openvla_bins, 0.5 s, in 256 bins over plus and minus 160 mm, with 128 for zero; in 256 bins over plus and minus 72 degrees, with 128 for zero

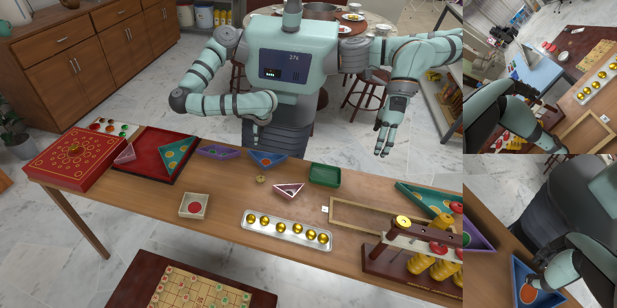R 98 -47 973, -11 90 42, 27 -38 88, 18, tips 12 24 104, 18 54 106, 4 54 105. L 375 -37 643, 1 71 70, 31 -67 68, 81, tips 13 10 103, 18 -89 104, 3 -90 105. Base. Camera 727, -1 -72 -70

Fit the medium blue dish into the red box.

160 137 136 128 123 123 54 128 128 128 128 128 128 128 128 128 128 128 128 128 128 128 255 128 128 128 128 128 128 128 128 128 128 128 128
